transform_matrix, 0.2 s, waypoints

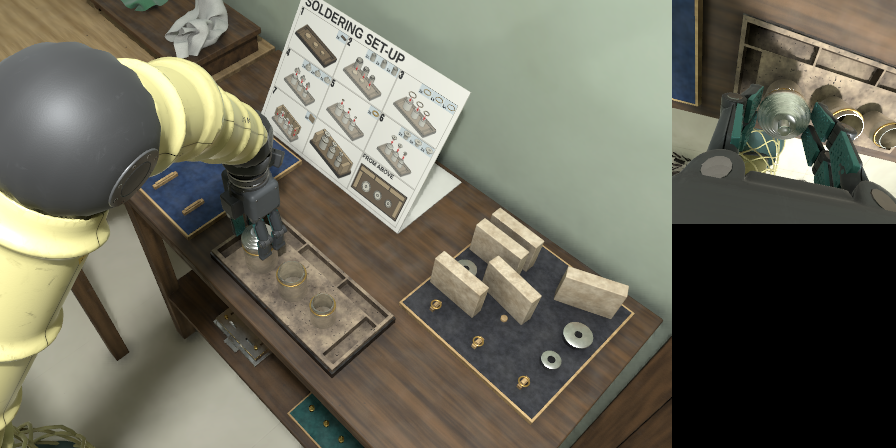R 640 -196 105, 0 0 -100, -17 -98 0, 58. Camera 199 -687 977, 49 36 -79, 60 -80 0
matrix: 0.985 -0.175 0.001 0.640 -0.175 -0.985 0.001 -0.196 0.001 -0.001 -1.000 0.105; gripper: 0.058

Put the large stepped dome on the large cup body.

matrix: 0.985 -0.174 0.001 0.639 -0.174 -0.985 0.000 -0.196 0.001 0.000 -1.000 0.102; gripper: 0.053
